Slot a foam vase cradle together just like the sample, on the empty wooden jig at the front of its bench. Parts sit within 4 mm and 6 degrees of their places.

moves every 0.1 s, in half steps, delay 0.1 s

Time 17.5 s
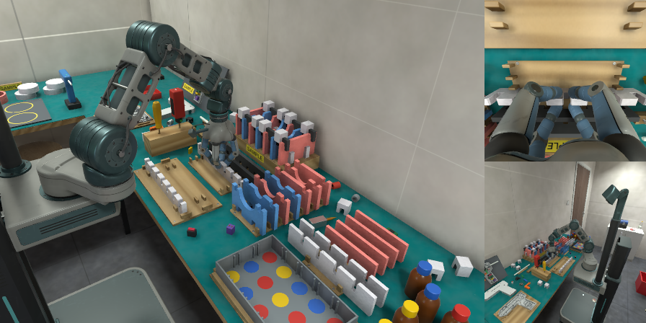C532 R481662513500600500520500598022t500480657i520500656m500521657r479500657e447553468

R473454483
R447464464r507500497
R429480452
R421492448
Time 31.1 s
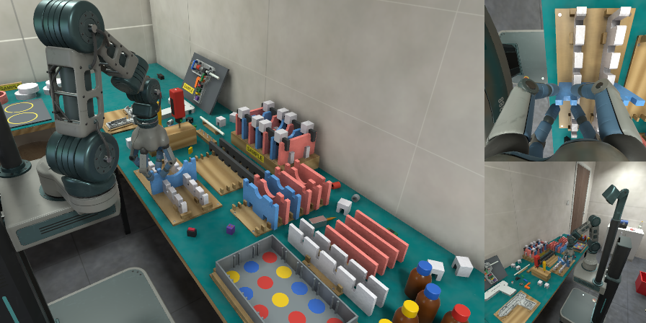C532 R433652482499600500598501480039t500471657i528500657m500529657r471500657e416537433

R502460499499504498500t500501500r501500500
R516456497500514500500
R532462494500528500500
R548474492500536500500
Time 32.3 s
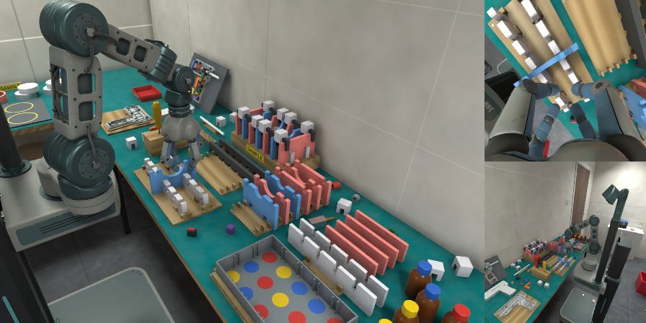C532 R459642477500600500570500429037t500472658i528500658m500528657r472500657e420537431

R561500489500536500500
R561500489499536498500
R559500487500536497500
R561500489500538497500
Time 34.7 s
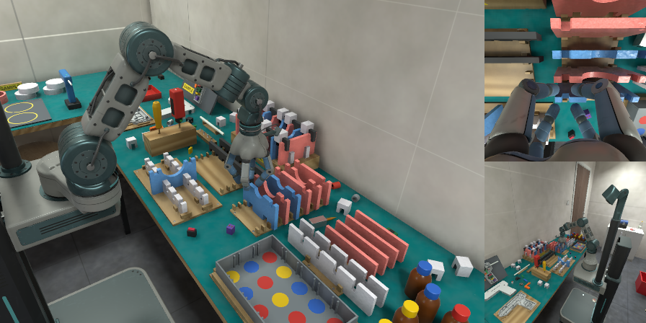C532 R505652468500600500480500402037t500472658i528500658m500528657r472500657e450550441

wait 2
R500500500
hold
Rt500505500i495500500m500495500r505500500
hold
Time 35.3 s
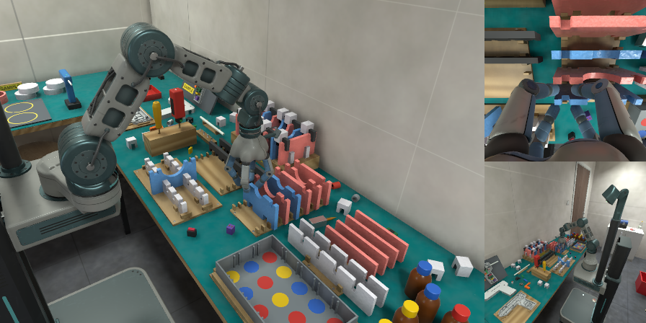C532 R505653468500600500480500402037t500472658i528500658m500528657r472500657e450550441

Rt500505500i495500500m500495500r505500500
Rt500505500i495500500m500495500r505500500
Rt500505500i495500500m500495500r505500500
Rt500505500i495500500m500495500r505500500
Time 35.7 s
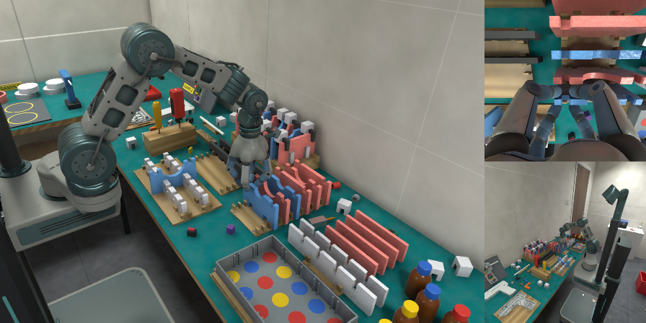C532 R505653468500600500480500402025t500478658i523500658m500522657r477500657e450550441

Rt500501500i495500500m500498500r501500500
Rt500503498i496500498m500496498r503500498
Rt500505497i493500496m500492496r508500496
Rt500507497i492500495m500490495r510500495
R500496500t500505498
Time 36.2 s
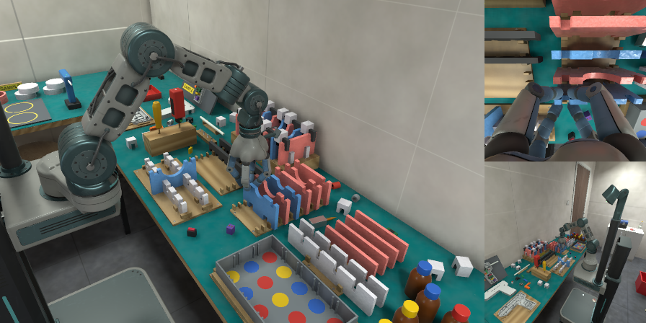C532 R505653468500600500480500402018t500482657i519500657m500519657r480500657e450550441

R500472500m500492496r507500497
R497448503500498500500m500493497
R482436507500486500500
R466436512500474500500
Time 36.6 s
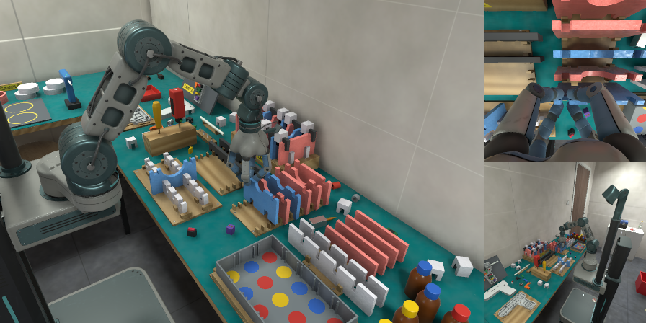C532 R505647468500600500480500402015t500483657i517500656m500517656r483500656e448548440

R447450521500466500500
R434466526500464500500
R426478527498464501500
R425482528498462501500
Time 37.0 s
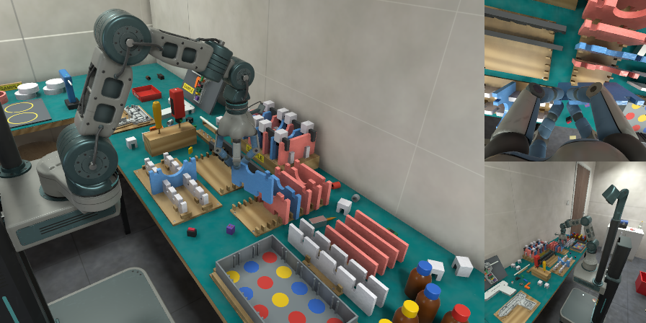C532 R495636472501600500503500400015t500483657i517500656m500517656r483500656e437542438

R423484530500462503500
R423484530501464502500
R425484528501464502500
R425484528498464501500
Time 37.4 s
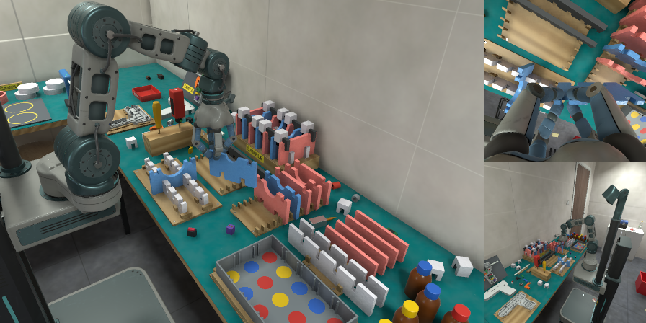C532 R478632479501600500530500405015t500483657i517500656m500517656r483500656e428539435

R426486530498462501500
R426486530501462502500
R423484530501464502500
R423484530500464503500
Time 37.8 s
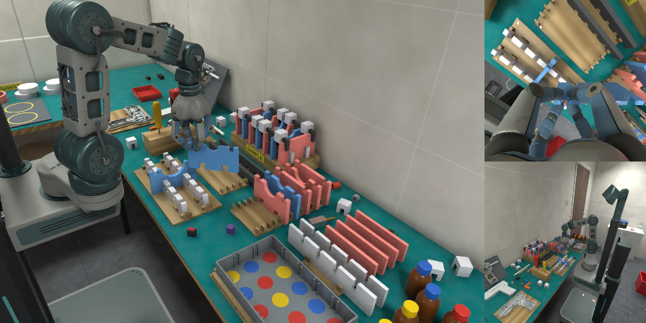C532 R462629485501600500555500417015t500483657i517500656m500517656r483500656e421537432

R426486530498464501500
R426488530500464500500e486500493
R423490530501462502500
R422494528500462503500
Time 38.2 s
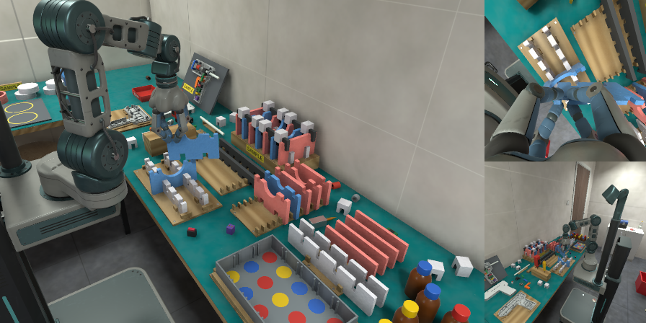C532 R446626491501600500576499435015t500483657i517500656m500517656r483500656e417536430

R426504530500464503500
R426514530500464500500
R431530526500464500500
R443544522500464503500
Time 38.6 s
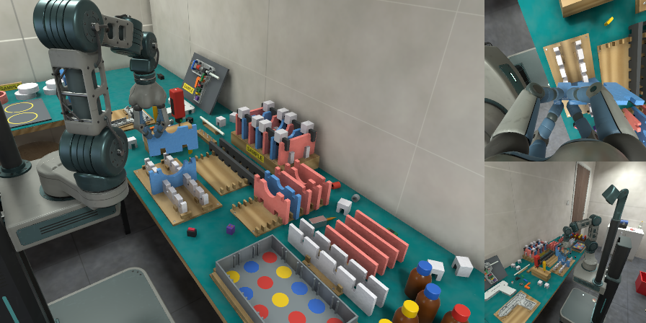C532 R430627497501600500591499458015t500483657i517500656m500517656r483500656e418536431

R467552514500470503500
R484548506501478502500
R496532501
R500514500
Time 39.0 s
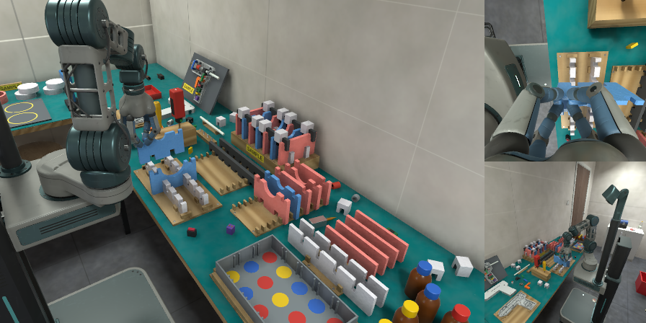C532 R421637501500600499598500479015t500483657i517500656m500517656r483500656e419536438

hold
R500500500500500500500t500504498i495499498m499494497
R500500500
hold
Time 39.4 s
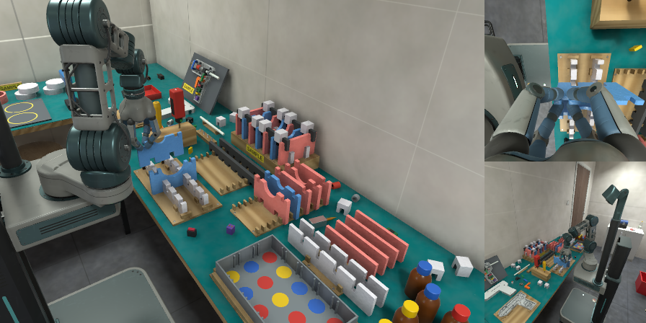C532 R421639501500600500598500480015t500483656i517500656m500517656r483500656e419537439

hold
R501518502
R501536502500502503500
R501542502
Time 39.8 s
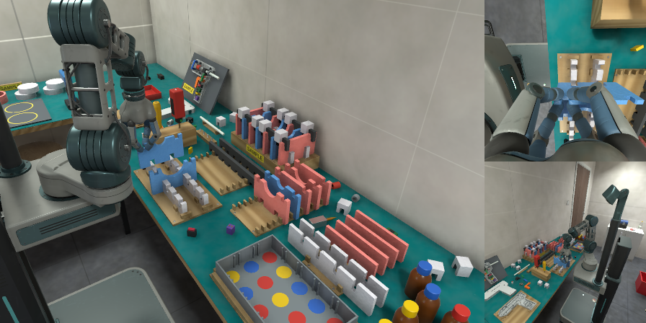C532 R421641501500600500598500480015t500483656i517500656m500517656r483500656e419537440

R500536500
R499530498
R500526500
R500524500
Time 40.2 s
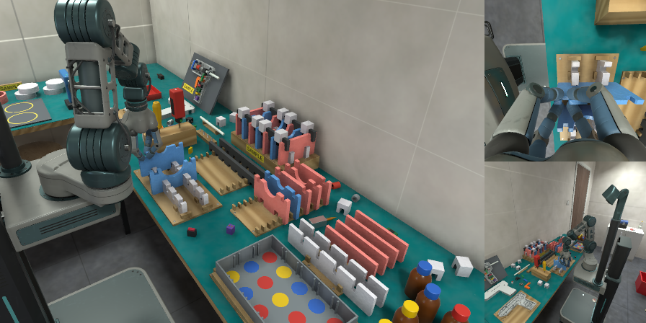C532 R421649501499600499598501479015t500483656i517500656m500517656r483500656e420538445

R500522500
R500512500
hold
R500500500
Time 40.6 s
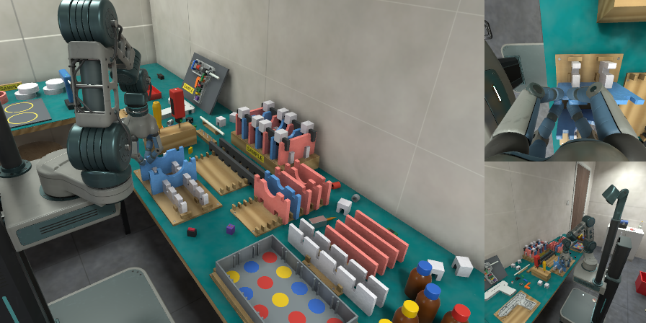C532 R421652501499600500598501479015t500483656i517500656m500517656r483500656e420538448

hold
Rt500503499i496499498m500495498r504499498
Rt500501499i499500499m500498499r501500499
Rt500499500i501500500m500501500r499500500
Rt500497500i503500500m500503500r497500500
Rt500495500i505500500m500505500r495500500
Rt500490500i510500500m500510500r490500500
Rt500490501i509500501m500510501r490500501
Rt500494501i505500501m500506501r495500501
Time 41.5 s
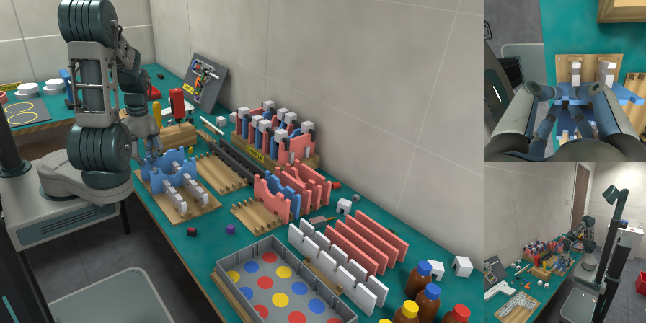C532 R421652501499600500598501479026t500477656i523500656m500522656r477500656e420538448

R500496500t500499501
R500478500
R504460499500502500500
R523454494500514500500
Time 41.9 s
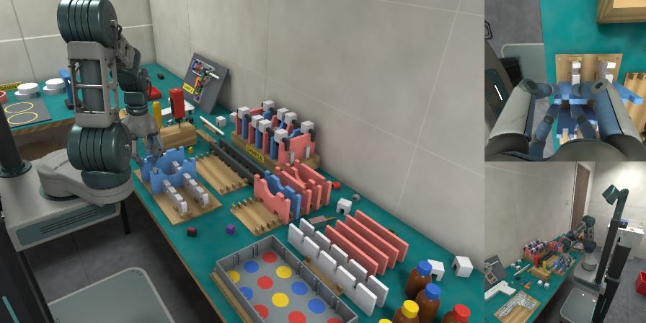C532 R421651501499600500598501479037t500472658i528500657m500528657r472500657e420538447

R544460487499528498500
R563474482499536498500
R573488479500536500500
R577498478500536500500
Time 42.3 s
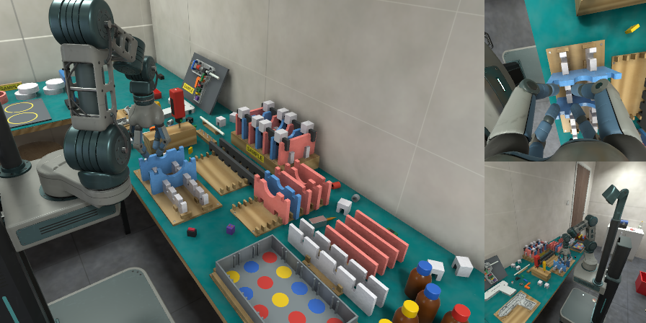C532 R432642498499600500591501459037t500472658i528500657m500528657r472500657e420537439

R576500476499536498500
R576500476499538498500
R577500478499538498500
R577500478499536498500
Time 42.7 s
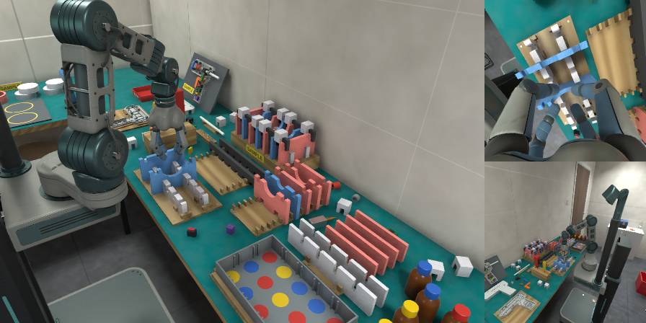C532 R446642493499600500579501439037t500472658i528500657m500528657r472500657e422537439

R576500479499536498500
R577500478502536499500
R577500478502536499500
R576500476499536498500
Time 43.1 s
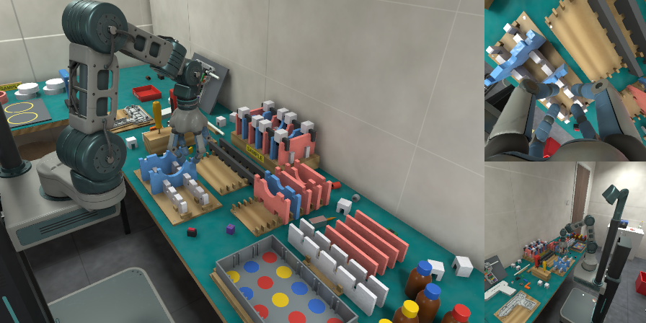C532 R463642489499600500560501420037t500472658i528500657m500528657r472500657e426539440

R576500479499536498500
R576500479500536497500
R577500478500538497500
R577500478499538498500
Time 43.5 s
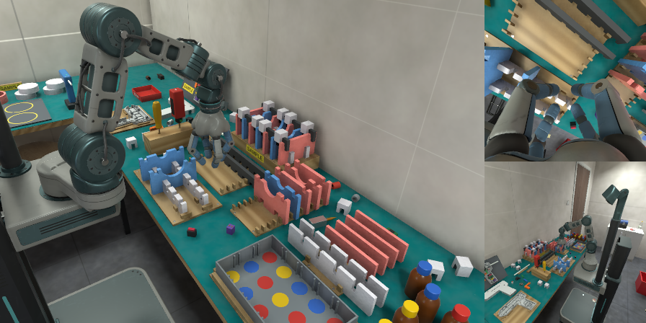C532 R479642484499600500536500407037t500472658i528500657m500528657r472500657e433541442

R577500478500536500500
R576500476502536499500
R576500476500536497500
R576500479499536498500
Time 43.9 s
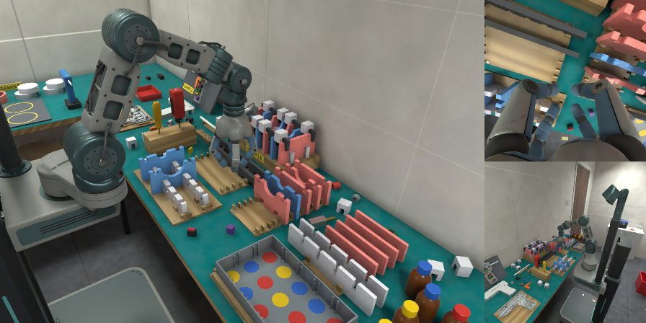C532 R496642479499600500509500400037t500472658i528500657m500528657r472500657e443544444

R574502480499536498500
R558508483499528498500e537524503
R541512487500520497500
R521512493
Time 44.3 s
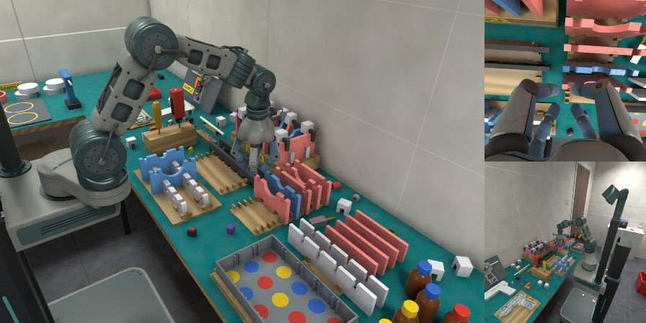C532 R511643474499600500484500401037t500472658i528500657m500528657r472500657e452548445

R507508499
R498504501500500500500
hold
R500500500
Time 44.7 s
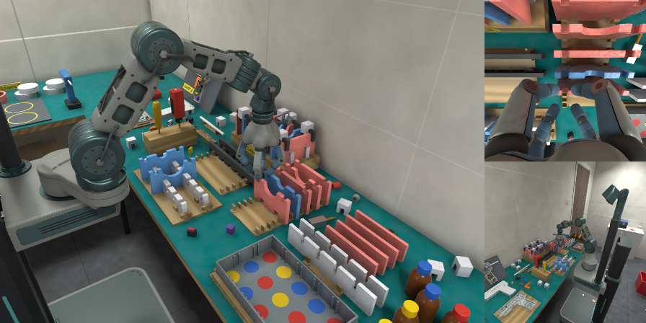C532 R513645474500600500480500402037t500472658i528500657m500528657r472500657e454550445

hold
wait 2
R500516500
R498532501
R500536503
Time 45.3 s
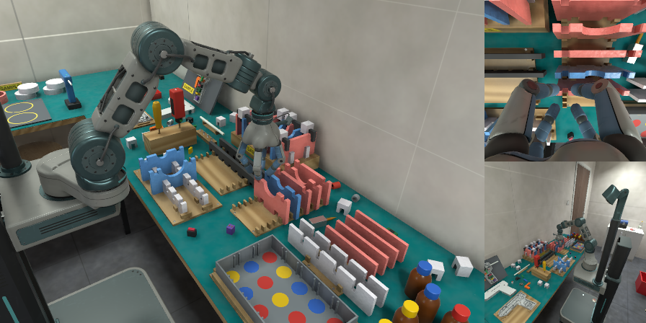C532 R513646474500600500480500402037t500472658i528500657m500528657r472500657e454550445

R498530501
R500520500
hold
R500502500
